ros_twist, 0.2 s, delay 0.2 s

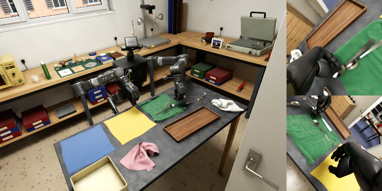R 385 -196 116, 0 0 -100, 94 33 0, 21, tips 15 29 124, 21 64 125, 4 65 125, -12 65 121, -28 66 110. L 564 73 78, -27 4 -96, -95 12 27, 0, tips 17 -42 123, 25 -53 125, 6 -53 125, -11 -43 56, -22 -42 51. Base. Camera 1319 -738 823, -70 46 -54, 59 80 -8

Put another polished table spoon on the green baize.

right_twist: {linear: {x: 0.000, y: 0.000, z: 0.000}, angular: {x: 0.00, y: 0.00, z: 0.00}}
right_gripper: {position: 0.020}
right_thumb: {thumb_x: 0.000, thumb_y: 0.000, thumb_z: 0.000}
right_index: {index_x: 0.000, index_y: 0.000, index_z: 0.000}
right_middle: {middle_x: 0.000, middle_y: 0.000, middle_z: 0.000}
right_ring: {ring_x: 0.000, ring_y: 0.000, ring_z: 0.000}
right_little: {little_x: 0.000, little_y: 0.000, little_z: 0.000}
left_twist: {linear: {x: -0.003, y: -0.068, z: -0.031}, angular: {x: 0.03, y: 0.12, z: 0.01}}
left_gripper: {position: 0.000}
left_thumb: {thumb_x: 0.006, thumb_y: -0.006, thumb_z: -0.001}
left_index: {index_x: -0.002, index_y: 0.005, index_z: -0.005}
left_middle: {middle_x: 0.004, middle_y: 0.005, middle_z: -0.002}
left_ring: {ring_x: 0.000, ring_y: 0.000, ring_z: 0.000}
left_little: {little_x: 0.000, little_y: 0.000, little_z: 0.000}
cmd_vel: {linear: {x: 0.000, y: 0.000}, angular: {z: 0.00}}
